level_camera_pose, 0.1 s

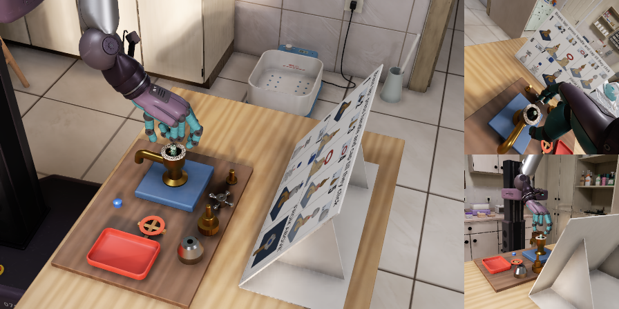R -102 801 911, 0 100 -1, 99 0 -13, 59, tips 15 9 125, 24 84 126, 6 84 125, -10 40 66, -21 39 60. Camera 946, 1 68 73, 100 -2 0
R474700478500600499599500487059t500500500i500500500m500500500r500500500l500500500

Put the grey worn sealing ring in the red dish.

R475702478501600499599499487059l500500499
